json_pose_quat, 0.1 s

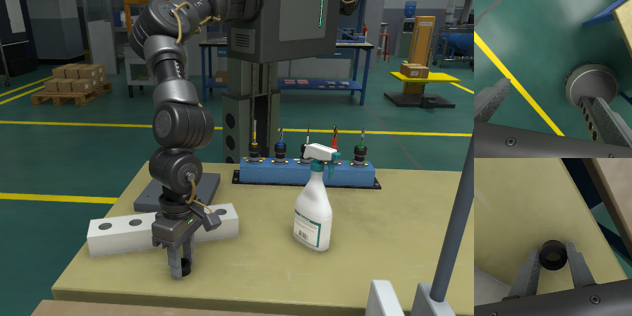R 456 -656 17, 1 0 -100, 45 -89 0, 34. L 375 510 441, 0 0 -100, 0 -100 0, 110. Base. Camera 991 -936 503, -72 56 -39, 61 79 0
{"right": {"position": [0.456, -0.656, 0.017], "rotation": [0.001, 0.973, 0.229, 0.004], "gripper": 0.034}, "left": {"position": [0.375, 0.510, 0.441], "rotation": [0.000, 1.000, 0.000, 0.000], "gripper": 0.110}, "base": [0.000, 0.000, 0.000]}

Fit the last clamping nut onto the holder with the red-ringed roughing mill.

{"right": {"position": [0.456, -0.655, 0.040], "rotation": [0.001, 0.972, 0.233, 0.004], "gripper": 0.024}}
